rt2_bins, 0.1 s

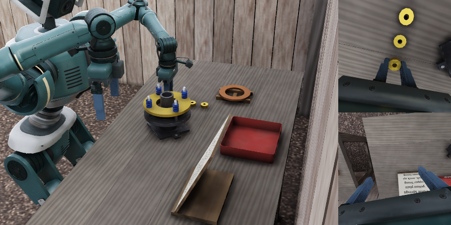R 377 -298 349, -1 -1 -100, -16 99 -1, 110. L 308 329 43, 0 0 -100, 1 -100 0, 27. Base. Camera 861 -1167 898, -30 81 -51, 94 33 -3

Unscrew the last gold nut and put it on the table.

0 128 128 128 128 128 128 0 128 128 127 128 128 128 252 128 128 128
